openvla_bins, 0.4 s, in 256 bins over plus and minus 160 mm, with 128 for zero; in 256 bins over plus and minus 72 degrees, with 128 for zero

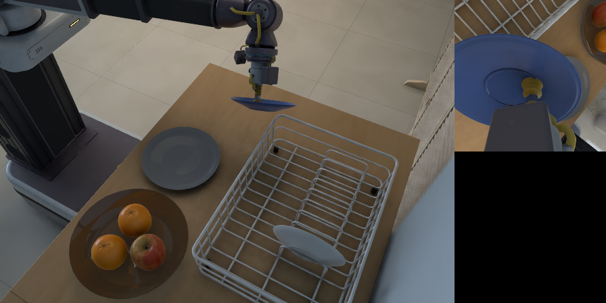R 65 -97 851, -6 97 24, -75 11 -65, 0. Camera 809, 0 -61 -80

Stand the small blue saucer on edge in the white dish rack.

153 165 82 108 111 141 0
